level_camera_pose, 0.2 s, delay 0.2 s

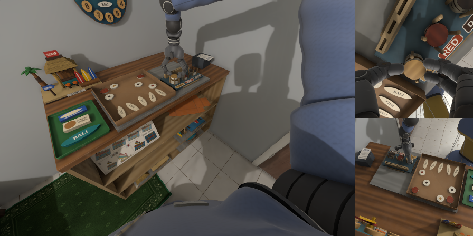R -19 379 703, -1 100 0, 95 1 -30, 38, tips 0 -31 159, 15 27 159, -15 32 161. Base. Camera 455, 0 74 67, 100 0 0
R495595426499600500595501470038t500500500i500500500m500500500 B500500500

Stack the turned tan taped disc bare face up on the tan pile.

R496598426499600501595501470023t500504498i500500501m500494498
